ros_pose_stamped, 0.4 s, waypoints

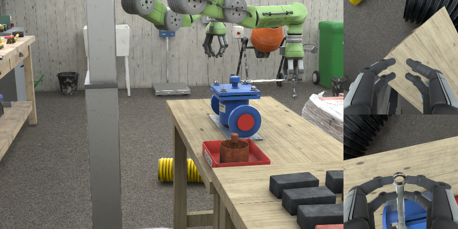R 615 -12 965, -1 -6 -100, -18 -98 6, 18, tips 18 -19 131, 18 15 129, -18 11 130, -18 -15 129. L 410 420 1018, 0 0 -100, 74 -67 0, 22, tips 18 19 147, 18 -19 147, -18 -19 146, -18 19 146. Base. Camera -92 -1684 1315, 13 96 -26, 99 -14 -1
right_pose: {position: {x: 0.6146, y: -0.0121, z: 0.9655}, orientation: {x: 0.996, y: -0.088, z: -0.001, w: 0.030}}
right_gripper: {position: 0.0183}
right_thumb: {thumb_x: 0.0180, thumb_y: -0.0190, thumb_z: 0.1305}
right_index: {index_x: 0.0184, index_y: 0.0154, index_z: 0.1293}
right_middle: {middle_x: -0.0184, middle_y: 0.0113, middle_z: 0.1304}
right_ring: {ring_x: -0.0184, ring_y: -0.0148, ring_z: 0.1294}
left_pose: {position: {x: 0.4103, y: 0.4205, z: 1.0181}, orientation: {x: 0.914, y: 0.405, z: 0.000, w: 0.000}}
left_gripper: {position: 0.0215}
left_thumb: {thumb_x: 0.0182, thumb_y: 0.0188, thumb_z: 0.1465}
left_index: {index_x: 0.0184, index_y: -0.0187, index_z: 0.1469}
left_middle: {middle_x: -0.0184, middle_y: -0.0189, middle_z: 0.1463}
left_ring: {ring_x: -0.0184, ring_y: 0.0186, ring_z: 0.1460}
base: {forward: 0.0000, left: 0.0000, turn_left: 0.000}

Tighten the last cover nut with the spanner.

right_pose: {position: {x: 0.6145, y: -0.0065, z: 0.9652}, orientation: {x: 0.997, y: -0.075, z: -0.003, w: 0.006}}
right_gripper: {position: 0.0035}
right_thumb: {thumb_x: 0.0183, thumb_y: -0.0019, thumb_z: 0.1204}
right_index: {index_x: 0.0194, index_y: -0.0086, index_z: 0.1112}
right_middle: {middle_x: -0.0174, middle_y: -0.0107, middle_z: 0.1124}
right_ring: {ring_x: -0.0174, ring_y: 0.0102, ring_z: 0.1134}
left_pose: {position: {x: 0.4086, y: 0.4203, z: 1.0190}, orientation: {x: 0.914, y: 0.405, z: 0.001, w: 0.001}}
left_gripper: {position: 0.0211}
left_thumb: {thumb_x: 0.0185, thumb_y: 0.0183, thumb_z: 0.1467}
left_index: {index_x: 0.0184, index_y: -0.0187, index_z: 0.1465}
left_middle: {middle_x: -0.0184, middle_y: -0.0188, middle_z: 0.1466}
left_ring: {ring_x: -0.0184, ring_y: 0.0187, ring_z: 0.1465}
base: {forward: -0.0001, left: 0.0001, turn_left: 0.000}
